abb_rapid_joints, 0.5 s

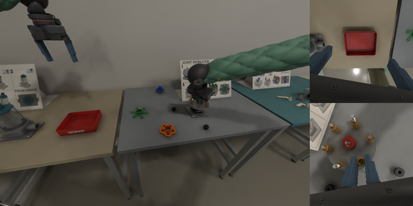R joints 125 36 -120 126 -97 84 124, 668 -145 118, 39 -31 -87, -63 -78 0, 14. L joints 2 115 19 112 121 -98 35, 554 523 342, 0 1 -100, 11 -99 -1, 110. Torso joints 555. Base. Camera 146 20 451, 80 15 -58, 19 -98 0
T_ROB_R: MoveAbsJ [125.4,36.2,-120.0,126.1,-97.3,83.9,124.1], vmax, fine, tool0;
T_ROB_R: g_MoveTo 14.4;
T_ROB_L: MoveAbsJ [1.8,115.3,19.2,112.4,121.0,-97.8,34.9], vmax, fine, tool0;
T_ROB_L: g_MoveTo 110.0;
Set_torso [554.7];
Set_base [0.0,0.0,0.0];

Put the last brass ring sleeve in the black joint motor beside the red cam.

T_ROB_R: MoveAbsJ [124.3,36.1,-120.4,126.4,-98.5,83.5,124.9], vmax, fine, tool0;
T_ROB_R: g_MoveTo 0.0;
T_ROB_L: MoveAbsJ [1.8,115.2,19.1,112.5,120.9,-97.8,34.9], vmax, fine, tool0;
